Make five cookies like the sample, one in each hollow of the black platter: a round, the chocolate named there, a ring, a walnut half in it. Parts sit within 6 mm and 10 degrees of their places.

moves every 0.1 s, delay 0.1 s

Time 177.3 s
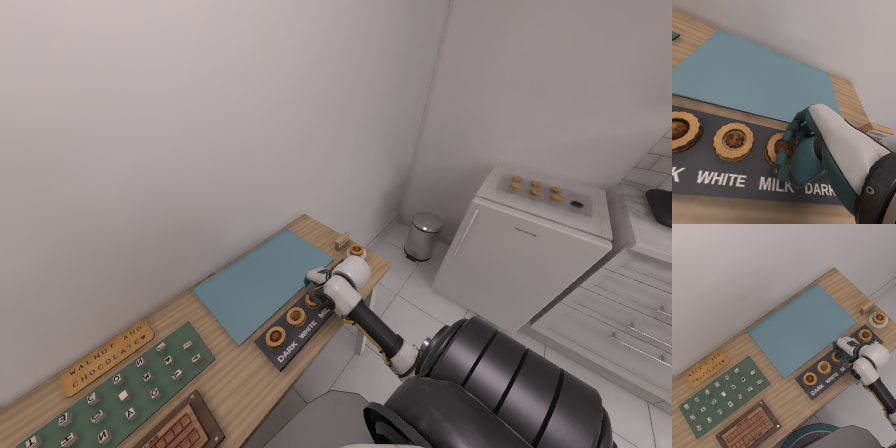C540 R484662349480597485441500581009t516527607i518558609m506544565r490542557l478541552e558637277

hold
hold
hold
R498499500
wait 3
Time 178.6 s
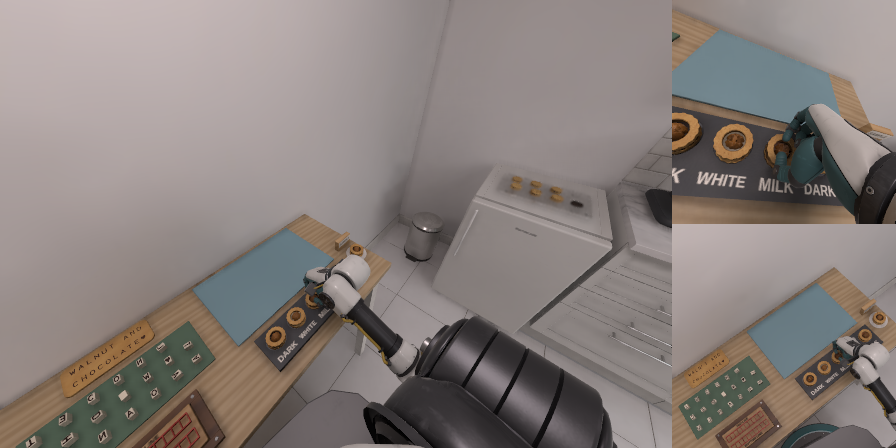C540 R484661349480597486441500581012t516525607i518560608m506544565r490542557l478541552e557637277

R499474500t501502499m500500506r500498506l500498505
R499476500i500502500m500500506
R499485499m500500504r500500503l500499502
R499494499m500500503r500500502l501500502
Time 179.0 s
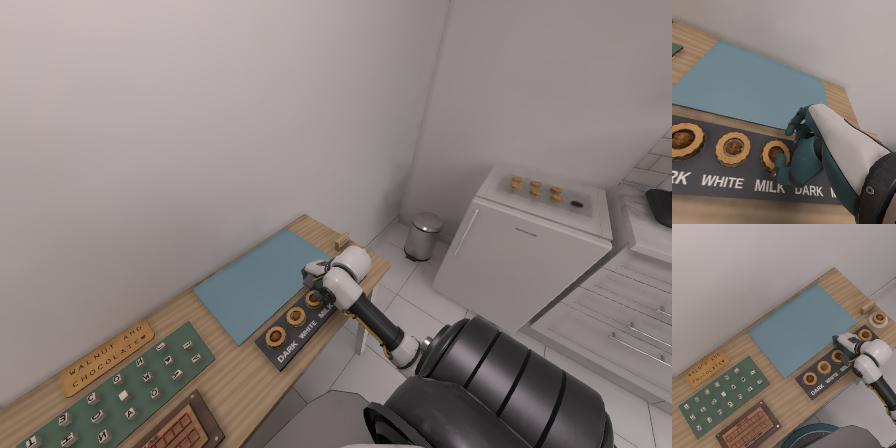C540 R484651349481597486441500581018t517524607i517570608m506544572r490541563l478539557e558636282

R499498499r500500502
Rr500499503
Rl500500501
R501496504t499489503i498511504
R505490513t499485512i498520516
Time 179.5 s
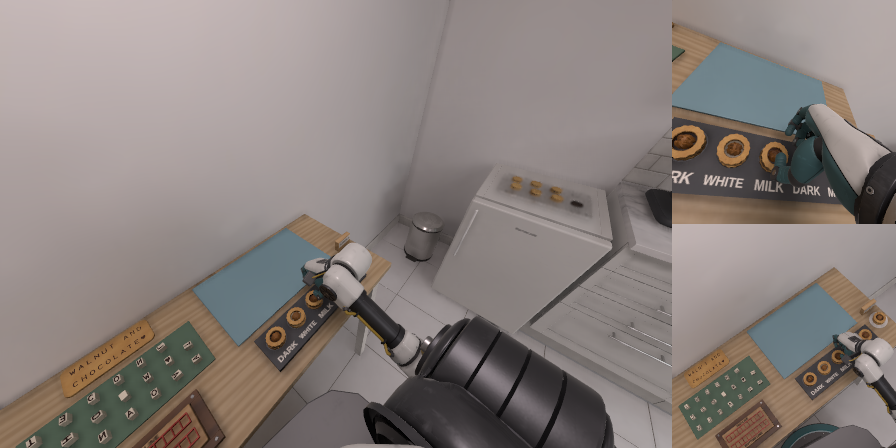C540 R484650349481597486441500581018t517524607i517570608m506544574r490540566l479539559e559635283

R511484523500499500500t499476516i498529516
R515478532500498500500t500473513i500523510
R519474538500498500500
R520470541500498500500i501505499
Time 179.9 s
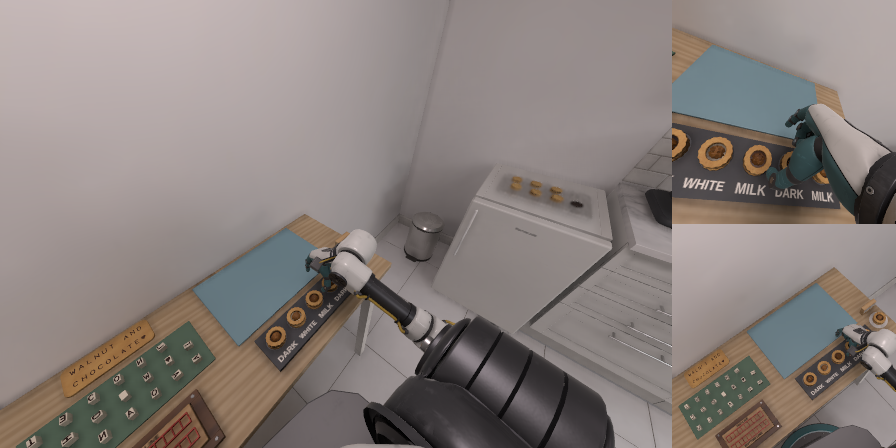C540 R489644359481597486440500580063t516495624i515602625m506544574r490540566l479539559e574621301

R520469543500498500500t499496499
R520469543500498500500i500502499
R519471540500498500500
R517475535500498500500
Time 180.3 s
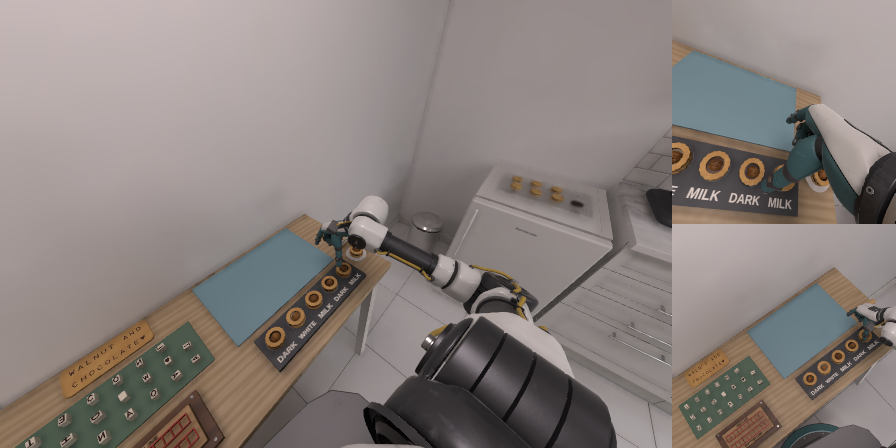C540 R497633374482597485438500578071t516488623i516605624m506544574r490540566l479539559e583602313

R513479529
R510484522501499500500
R506489513501499500500
R503494505
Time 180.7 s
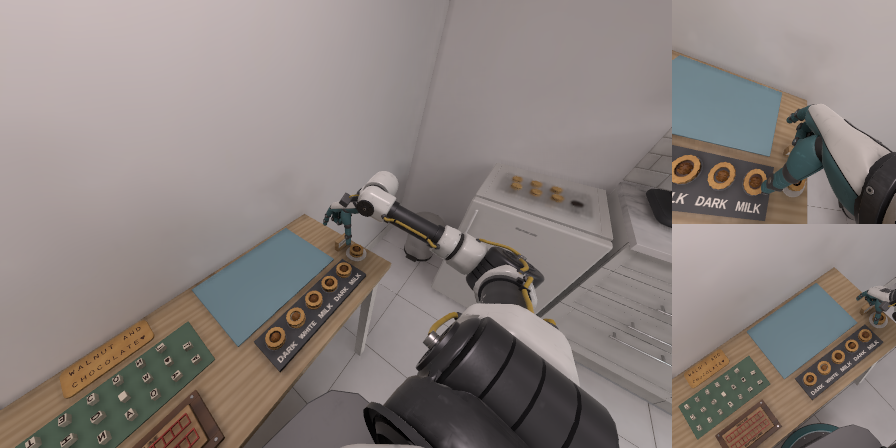C540 R503625388482597484436500577072t515488623i515606623m506544574r490540566l479539559e583593320

hold
R499499499500500500500
hold
hold
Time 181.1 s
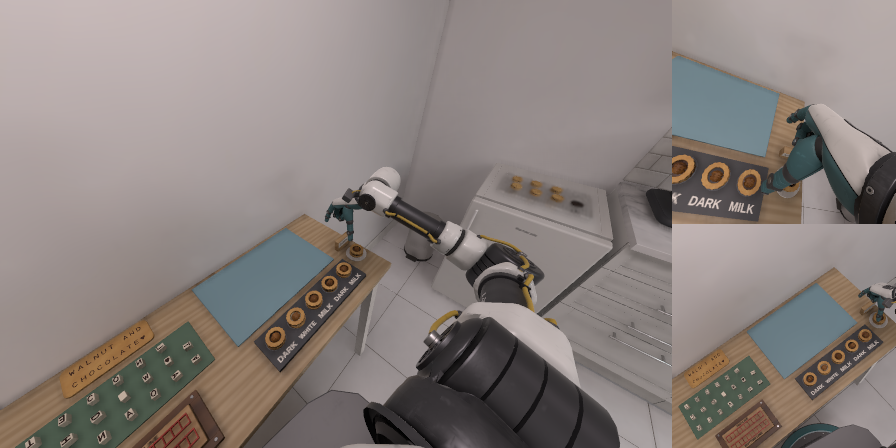C540 R503624389482597484435500576072t515488623i515606623m506544574r490540566l479539559e582593320

hold
hold
hold
hold
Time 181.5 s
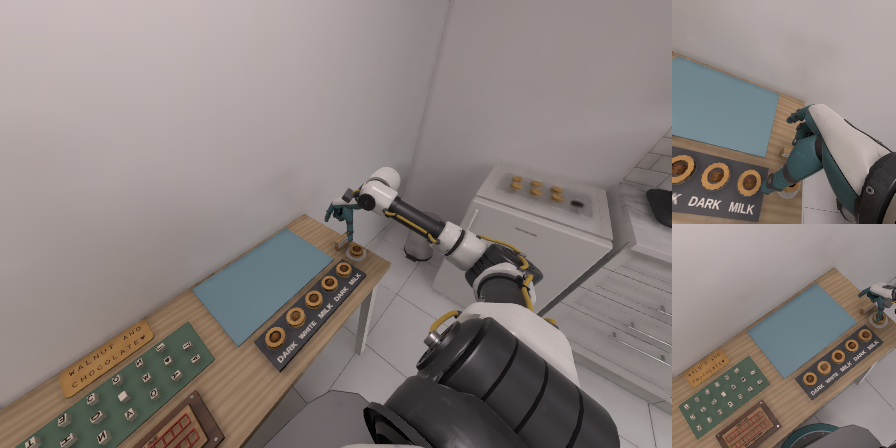C540 R503624389482597484435500576072t515488623i515606623m506544574r490540566l479539559e582593320

hold
hold
hold
hold
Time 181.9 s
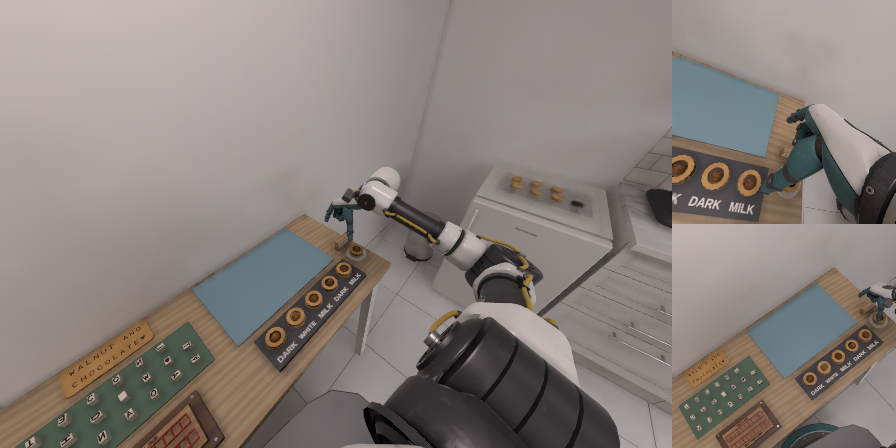C540 R503624389482597484435500576072t515488623i515606623m506544574r490540566l479539559e582593320

hold
hold
hold
hold
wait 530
done
